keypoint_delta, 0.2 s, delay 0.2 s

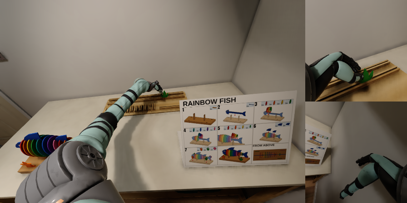R 494 156 39, 0 100 0, 70 0 71, 81, tips 13 -11 103, 18 88 105, 3 89 106. L 0 487 687, 60 80 6, 5 4 -100, 10, tips 13 -28 104, 17 -51 105, 3 -51 105. Base. Head 45 33. Camera 1334, -8 64 76, 99 12 0

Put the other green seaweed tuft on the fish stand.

R500500500t500500499i500501500m500499500 L505507500500500496500499505t500501500m500500500 B500500500 E500500
